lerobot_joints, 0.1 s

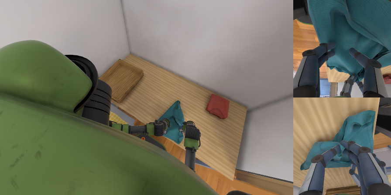R joints -19 -24 116 -13 -55 -146, 365 -128 75, 0 14 -99, -99 15 2, 0, tips 0 -9 146, 12 4 146, -12 5 147. L joints -53 -21 106 -35 -52 -102, 306 -28 36, 7 -29 -95, 100 8 5, 34, tips 0 26 146, 12 -25 147, -12 -25 147. Torso joints 738. Base. Camera 84 34 924, 38 25 -89, 55 -84 0
{"right_j1.pos": -18.5, "right_j2.pos": -23.9, "right_j3.pos": 116.2, "right_j4.pos": -13.2, "right_j5.pos": -54.8, "right_j6.pos": -146.0, "right_grip.pos": 0, "right_thumb_x.pos": 0.0, "right_thumb_y.pos": -8.9, "right_thumb_z.pos": 145.7, "right_index_x.pos": 11.5, "right_index_y.pos": 4.3, "right_index_z.pos": 146.5, "right_middle_x.pos": -11.5, "right_middle_y.pos": 4.9, "right_middle_z.pos": 147.5, "left_j1.pos": -53.4, "left_j2.pos": -21.3, "left_j3.pos": 105.8, "left_j4.pos": -35.0, "left_j5.pos": -51.8, "left_j6.pos": -102.4, "left_grip.pos": 27, "left_thumb_x.pos": 0.0, "left_thumb_y.pos": 25.9, "left_thumb_z.pos": 145.7, "left_index_x.pos": 11.5, "left_index_y.pos": -24.9, "left_index_z.pos": 147.1, "left_middle_x.pos": -11.5, "left_middle_y.pos": -24.7, "left_middle_z.pos": 146.6, "t1.pos": 738.1, "forward.pos": 0.0, "left.pos": 0.0, "turn_left.pos": 0.0}

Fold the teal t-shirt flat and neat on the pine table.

{"right_j1.pos": -18.9, "right_j2.pos": -24.0, "right_j3.pos": 115.7, "right_j4.pos": -13.6, "right_j5.pos": -54.3, "right_j6.pos": -145.4, "right_grip.pos": 0, "right_thumb_x.pos": 0.0, "right_thumb_y.pos": 15.8, "right_thumb_z.pos": 131.7, "right_index_x.pos": 11.5, "right_index_y.pos": -11.8, "right_index_z.pos": 137.7, "right_middle_x.pos": -11.5, "right_middle_y.pos": -15.9, "right_middle_z.pos": 135.9, "left_j1.pos": -54.0, "left_j2.pos": -20.1, "left_j3.pos": 103.5, "left_j4.pos": -35.7, "left_j5.pos": -52.6, "left_j6.pos": -102.0, "left_grip.pos": 27, "left_thumb_x.pos": 0.0, "left_thumb_y.pos": 26.5, "left_thumb_z.pos": 145.0, "left_index_x.pos": 11.5, "left_index_y.pos": -24.8, "left_index_z.pos": 147.2, "left_middle_x.pos": -11.5, "left_middle_y.pos": -24.6, "left_middle_z.pos": 146.7, "t1.pos": 738.1, "forward.pos": 0.1, "left.pos": 0.0, "turn_left.pos": 0.0}
